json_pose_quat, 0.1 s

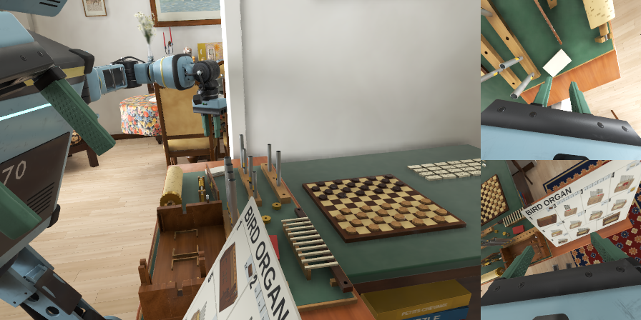R 402 -294 365, 49 11 -87, 3 -99 -11, 110. L 375 515 164, 1 1 -100, -88 47 0, 34. Base. Camera 561 -511 453, -8 93 -36, 100 7 -5
{"right": {"position": [0.402, -0.294, 0.365], "rotation": [0.055, -0.966, 0.001, -0.254], "gripper": 0.110}, "left": {"position": [0.375, 0.515, 0.164], "rotation": [0.004, -0.517, 0.856, 0.001], "gripper": 0.034}, "base": [0.000, 0.000, 0.000]}

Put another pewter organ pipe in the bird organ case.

{"left": {"position": [0.381, 0.516, 0.167]}}
